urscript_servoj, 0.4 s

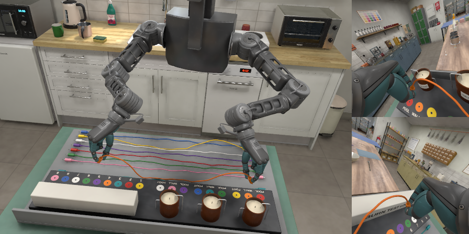R joints 68 15 -56 65 11 -83 75, 769 -168 194, 27 -5 -96, 77 -58 25, 2, tips 15 35 124, 16 59 125, 6 45 63, -10 43 55. L joints 63 49 -64 94 25 -91 96, 660 351 158, 26 4 -97, -55 -81 -18, 2, tips 16 -34 124, 16 -58 125, 7 -45 63, -10 -43 56. Torso joints 493. Base. Camera 1387 269 899, -78 -21 -59, -28 96 3
servoj([1.1923, 0.2660, -0.9852, 1.1347, 0.1883, -1.4521, 1.3039]) # right
rq_move(250) # right
set_thumb([0.015, 0.035, 0.124]) # right
set_index([0.016, 0.059, 0.125]) # right
set_middle([0.006, 0.045, 0.063]) # right
set_ring([-0.010, 0.043, 0.055]) # right
servoj([1.1023, 0.8473, -1.1106, 1.6487, 0.4316, -1.5833, 1.6775]) # left
rq_move(248) # left
set_thumb([0.016, -0.034, 0.124]) # left
set_index([0.016, -0.058, 0.125]) # left
set_middle([0.007, -0.045, 0.063]) # left
set_ring([-0.010, -0.043, 0.056]) # left
set_torso([0.493])
set_base([0.000, 0.000, 0.0000])

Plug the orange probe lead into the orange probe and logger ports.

servoj([1.0471, 0.2734, -0.9091, 1.1737, 0.1103, -1.3668, 1.6266]) # right
rq_move(255) # right
set_thumb([0.016, 0.043, 0.121]) # right
set_index([0.018, 0.050, 0.122]) # right
servoj([0.9699, 0.9263, -1.0914, 1.7205, 0.3834, -1.4477, 1.9843]) # left
rq_move(253) # left
set_thumb([0.017, -0.043, 0.121]) # left
set_index([0.018, -0.050, 0.122]) # left
set_middle([0.006, -0.045, 0.063]) # left
set_ring([-0.010, -0.042, 0.056]) # left
